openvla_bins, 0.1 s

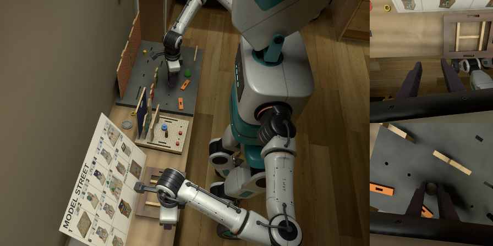R -64 -192 1579, -6 56 82, -20 -81 54, 27. L -53 302 1068, -6 57 82, 3 -82 58, 45. Base. Camera 1207, 6 -57 -82

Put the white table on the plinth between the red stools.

128 125 123 128 128 128 37 128 128 128 128 128 128 90 128 128 128
